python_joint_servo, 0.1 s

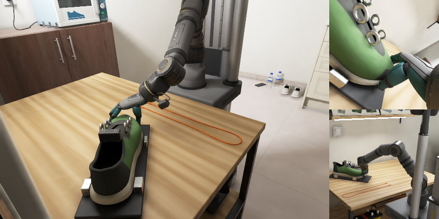R joints -39 32 -17 94 -50 53 106, 556 88 837, 13 -15 -98, 63 -75 19, 62, tips 7 11 106, 17 92 103, 2 79 106. Torso joints 425. Base. Camera 892 538 1193, -66 -57 -48, -64 77 -4
arm.servo_j([-0.673, 0.563, -0.288, 1.639, -0.872, 0.921, 1.859])
arm.gripper.move(0.062)
arm.move_thumb(0.007, 0.011, 0.106)
arm.move_index(0.017, 0.092, 0.103)
arm.move_middle(0.002, 0.079, 0.106)
torso.move(0.425)
base.move(0.000, 0.000, 0.000)

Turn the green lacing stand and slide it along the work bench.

arm.servo_j([-0.699, 0.584, -0.275, 1.614, -0.855, 0.967, 1.876])
arm.gripper.move(0.048)
arm.move_thumb(0.008, 0.015, 0.106)
arm.move_index(0.017, 0.085, 0.105)
arm.move_middle(0.002, 0.076, 0.106)
